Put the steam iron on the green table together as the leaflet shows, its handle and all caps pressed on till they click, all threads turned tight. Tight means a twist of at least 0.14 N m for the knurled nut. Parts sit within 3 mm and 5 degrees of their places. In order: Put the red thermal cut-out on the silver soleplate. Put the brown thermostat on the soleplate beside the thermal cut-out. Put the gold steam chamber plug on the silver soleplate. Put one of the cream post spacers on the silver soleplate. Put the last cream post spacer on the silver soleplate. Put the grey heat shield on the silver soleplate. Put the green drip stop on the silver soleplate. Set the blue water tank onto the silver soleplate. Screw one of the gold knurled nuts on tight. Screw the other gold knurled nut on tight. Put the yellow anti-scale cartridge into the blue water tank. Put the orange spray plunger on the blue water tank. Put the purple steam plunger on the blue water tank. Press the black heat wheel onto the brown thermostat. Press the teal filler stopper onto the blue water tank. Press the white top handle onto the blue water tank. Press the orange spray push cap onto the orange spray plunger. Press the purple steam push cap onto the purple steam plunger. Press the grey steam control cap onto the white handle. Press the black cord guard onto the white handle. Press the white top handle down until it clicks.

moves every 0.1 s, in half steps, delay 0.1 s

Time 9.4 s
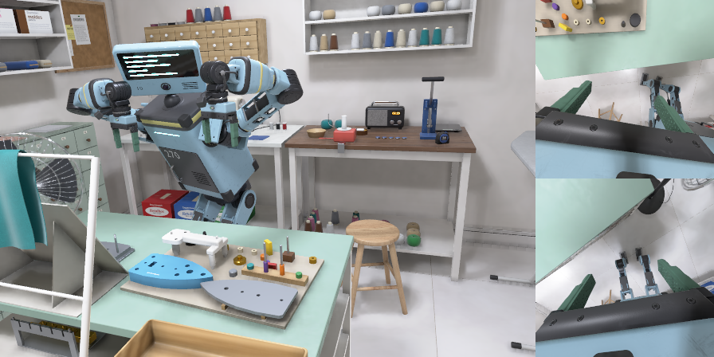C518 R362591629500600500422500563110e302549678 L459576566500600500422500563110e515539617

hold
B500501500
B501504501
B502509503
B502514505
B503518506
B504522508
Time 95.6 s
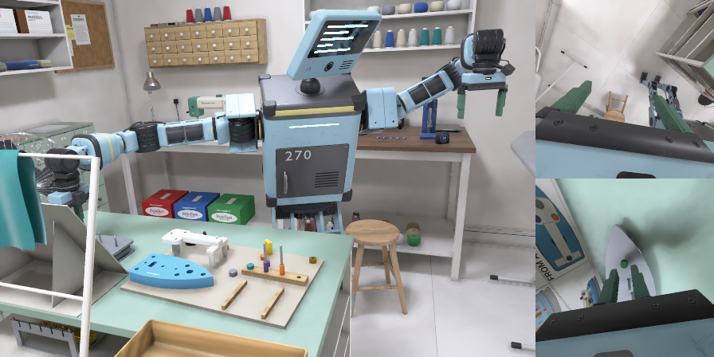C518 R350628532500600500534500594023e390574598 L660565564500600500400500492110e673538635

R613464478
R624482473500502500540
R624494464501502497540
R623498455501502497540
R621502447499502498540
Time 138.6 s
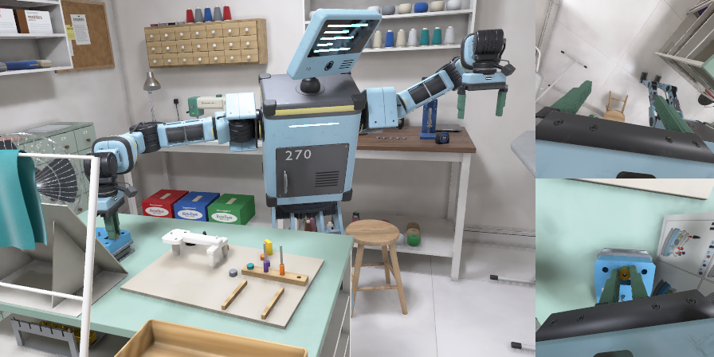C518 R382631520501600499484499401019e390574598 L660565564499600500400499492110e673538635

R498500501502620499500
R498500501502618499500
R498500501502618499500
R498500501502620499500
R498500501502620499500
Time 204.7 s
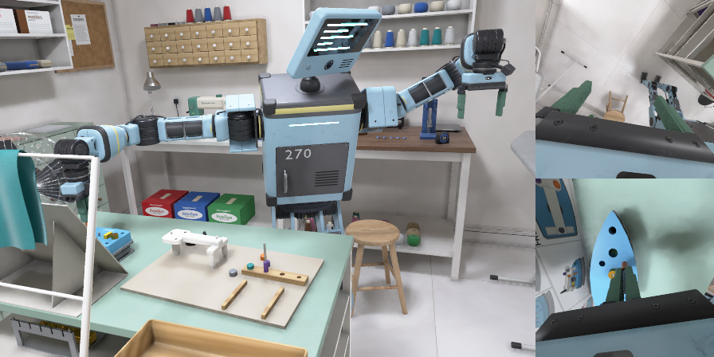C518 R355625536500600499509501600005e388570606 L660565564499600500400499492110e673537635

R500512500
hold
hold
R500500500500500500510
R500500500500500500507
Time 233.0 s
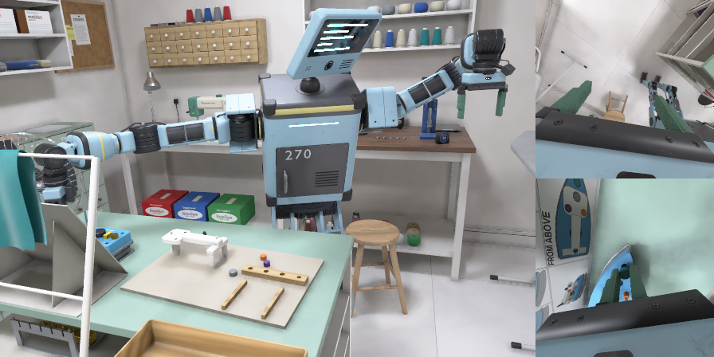C518 R339626536500600500483500599018e391574593 L660565564499600500400499492110e673537635

R500510500
R497510499499502503500
R498512501
R500512500500500500500
R500512500
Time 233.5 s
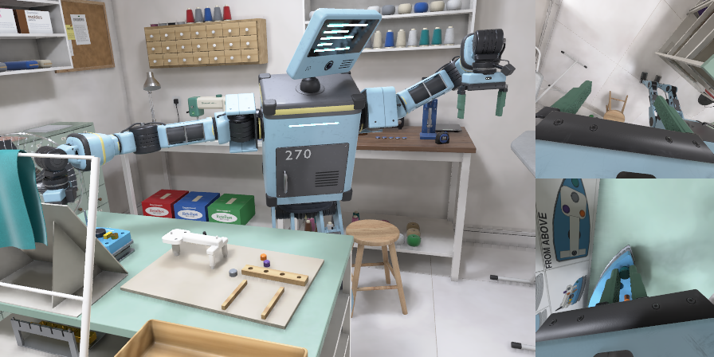C518 R339629536499600499484500599018e391574594 L660565564499600500400499492110e673537635

R500512500
R500512500
R500508500
hold
hold
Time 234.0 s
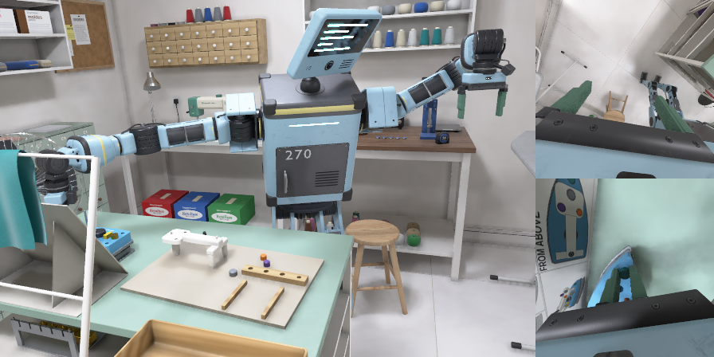C518 R339631536499600499484500599018e391575593 L660565564499600500400499492110e673537635

R500510500
R500512500
R500516500
R500520500
R500522500
R500524500
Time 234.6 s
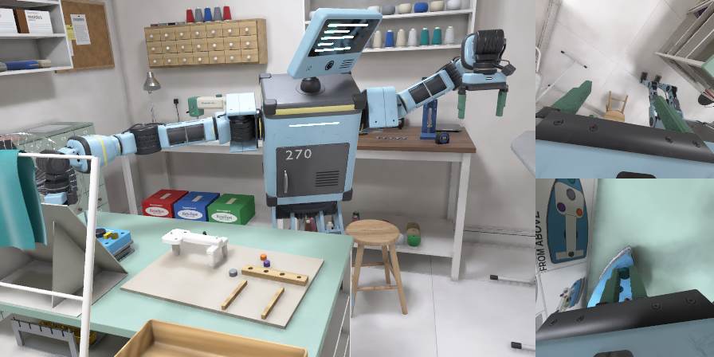C518 R339631536499600499484501599018e391575594 L660565565499600500400499492110e673537635

hold
hold
R500514500
R498506501
R500500500
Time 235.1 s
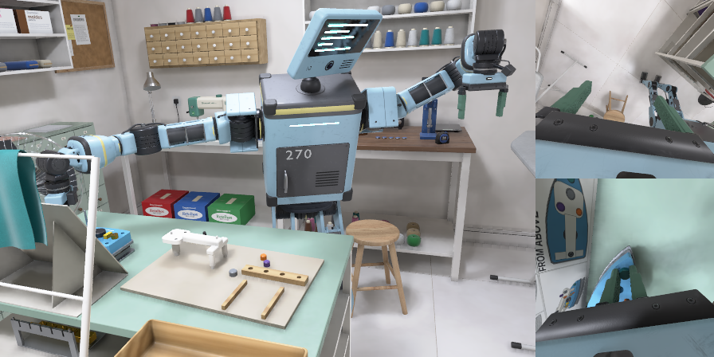C518 R339632536499600499484501599018e391575594 L660565564499600500400499492110e673538635

R498496501
R498494501
hold
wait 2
R501500502
hold
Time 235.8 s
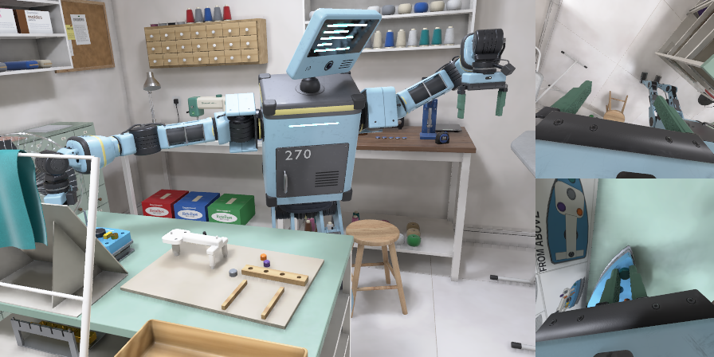C518 R339632536499600499483500599018e391575594 L660565564500600500400500492110e673537635

hold
hold
R500500500500500500500
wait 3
R500500500500500500510
R500500500500500500508
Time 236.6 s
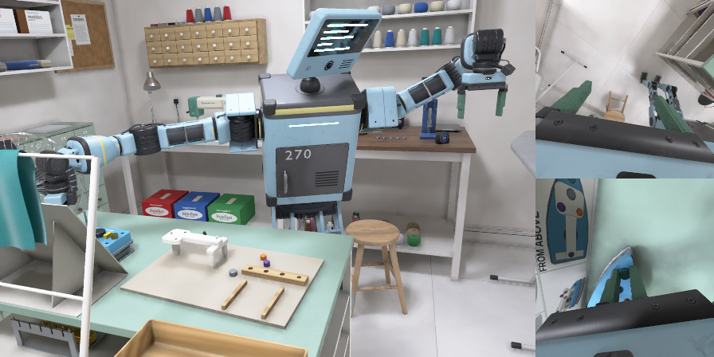C518 R338632536499600499483501599025e391575594 L660565564499600500400499492110e673537635

hold
hold
R500496500
R500480500
R501460502
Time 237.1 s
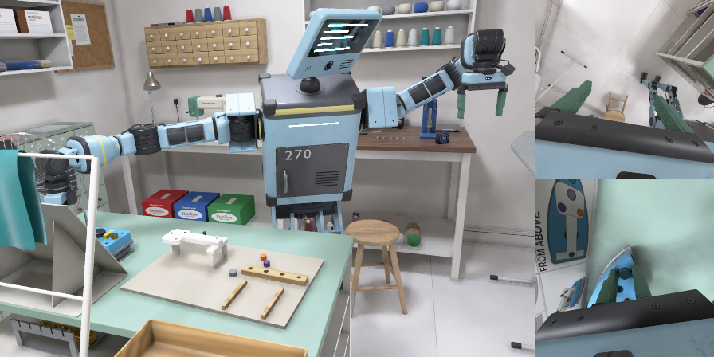C518 R338630536499600499483501599026e391575593 L660565564499600500400499492110e673537635

R503434501
R510418498502502499500
R543422488502508499500
R579438480500514500500
R604460477500516500500
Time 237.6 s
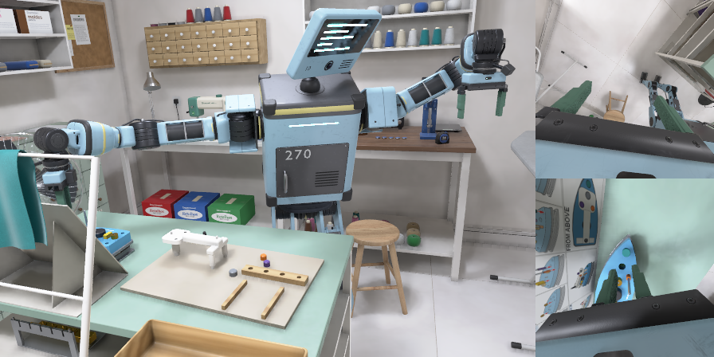C518 R345613534499600499487500599026e391572594 L660565564500600500400500492110e673537635

R618480473500518500514
R623494471501518497500
R623500471501518497500
R623502471501518497500
R623502471501518497500
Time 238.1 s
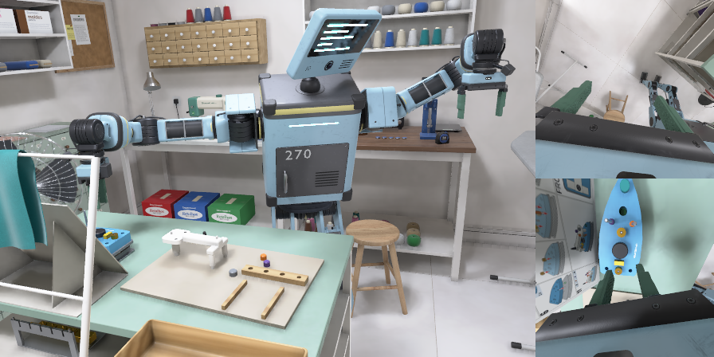C518 R376608527498600500503500600040e389570601 L660565564500600500400500492110e673537635

R625502470499518498500
R623502471499518498500
R623500471501516497500e513506452
R621502470501516497500e518508445
R622502469499518498500
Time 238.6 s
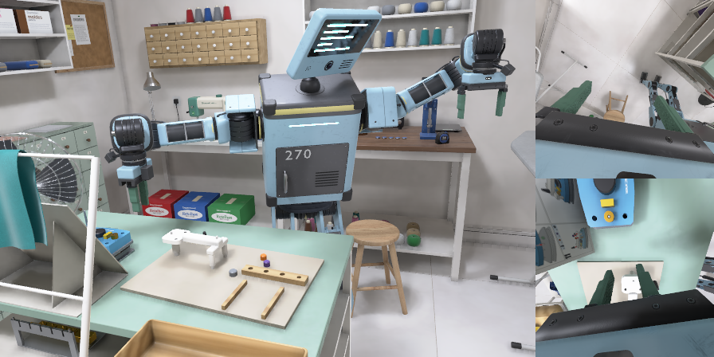C518 R412608517499600500521501598040e392573590 L660565564500600500400500492110e673537635

R620512472499518498500
R618524473500518500500
R609536473502516499500
R585552478501514497500
R556562487499512498500
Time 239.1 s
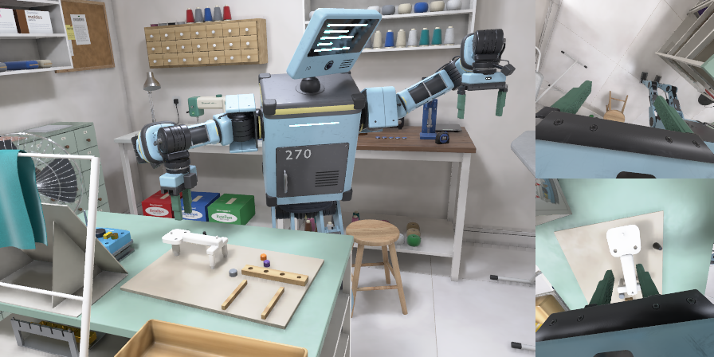C518 R439614510500600500535500594040e399578576 L660565564500600500400500492110e673537635

R527550496499508498500
R508530498499504498500
R500514500
hold
hold
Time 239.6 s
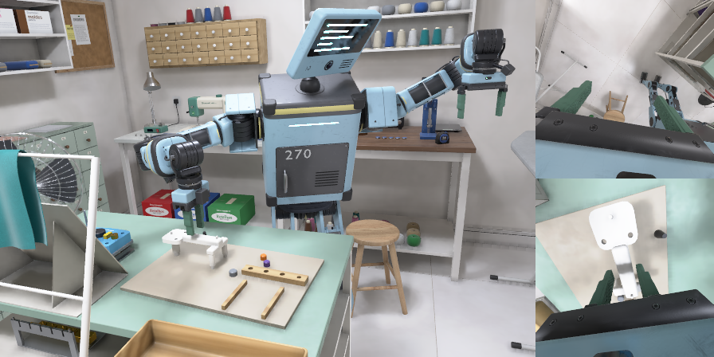C518 R445624509501600500540500592040e401582573 L660565564499600500400499492110e673537635

hold
R500512500
R500526500501500502500
R498534501
R499532498
R500526500e497500504
